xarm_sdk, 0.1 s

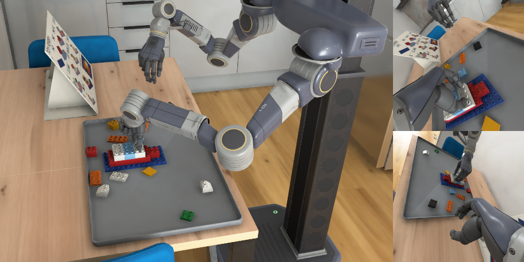R 418 -289 143, 0 0 -100, 57 82 0, 36, tips 15 21 124, 23 73 126, 6 72 126, -10 40 66, -21 39 60. L 525 -2 65, 0 -4 -100, -1 100 -4, 30, tips 15 -24 124, 23 -67 124, 7 -72 125, -10 -40 66, -21 -39 60. Base. Camera 663 1242 907, -21 -81 -54, -97 24 2
right.set_servo_cartesian([417.7, -289.3, 142.9, 180.0, 0.2, 145.3])
right.set_gripper_position(323)
right.move_thumb(15.2, 21.2, 124.5)
right.move_index(23.2, 72.9, 125.6)
right.move_middle(6.2, 72.4, 125.6)
right.move_ring(-9.6, 40.1, 65.8)
right.move_little(-21.3, 38.7, 59.7)
left.set_servo_cartesian([525.1, -2.2, 65.2, -177.6, 0.1, -179.7])
left.set_gripper_position(268)
left.move_thumb(15.3, -24.0, 123.6)
left.move_index(23.1, -67.1, 124.0)
left.move_middle(6.6, -71.5, 125.5)
left.move_ring(-9.8, -40.2, 66.1)
left.move_little(-21.4, -39.0, 59.5)
base.move(0.0, 0.0, 0.0)

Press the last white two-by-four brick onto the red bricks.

right.set_servo_cartesian([419.4, -289.2, 142.2, 180.1, 0.1, 145.3])
right.set_gripper_position(322)
right.move_thumb(15.1, 21.4, 124.5)
right.move_index(23.5, 73.2, 125.9)
right.move_middle(6.1, 72.3, 125.6)
right.move_ring(-9.6, 40.1, 65.4)
right.move_little(-21.2, 38.6, 59.5)
left.set_servo_cartesian([525.5, 3.2, 39.0, -179.9, 0.1, -179.7])
left.set_gripper_position(298)
left.move_thumb(15.3, -27.0, 123.6)
left.move_index(23.1, -69.1, 125.0)
left.move_middle(6.6, -66.6, 124.5)
left.move_ring(-9.8, -40.2, 64.1)
left.move_little(-21.4, -39.0, 57.5)
